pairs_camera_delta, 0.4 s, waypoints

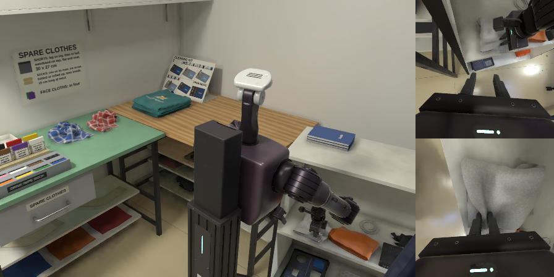R 565 495 1798, 13 77 63, 51 -59 62, 13. L 356 399 1696, 48 63 61, 62 25 -74, 39. Base. Camera 1661, 2 -90 -43

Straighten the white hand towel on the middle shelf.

R: position x=+2 y=-2 z=+3 rotation rx=+1.8 ry=+0.4 rz=-0.8 grip=-7 | L: position x=+0 y=+0 z=+0 | base forward=+0 left=+0 turn_left=+0.0
